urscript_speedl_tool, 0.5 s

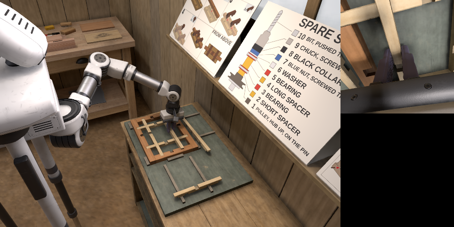R 0 937 1023, -7 100 -4, -92 -8 -39, 16. Base. Camera 1770, 0 63 78, 100 0 0

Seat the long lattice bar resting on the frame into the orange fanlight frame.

speedl(in_tool([0.001, 0.007, 0.013, 0.12, 0.00, 0.00]), a=5)
rq_move(255)
set_base([-0.001, 0.000, 0.000])
